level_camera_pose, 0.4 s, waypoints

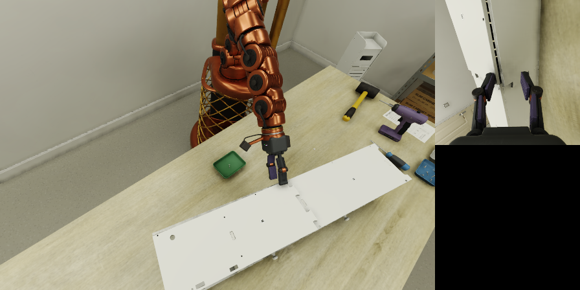R 222 571 295, 20 69 -69, -19 72 66, 48. Camera 1475, 5 81 58, 100 -6 0
R555643324520569431481572566048

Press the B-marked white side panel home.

R557643322520569431481572567048
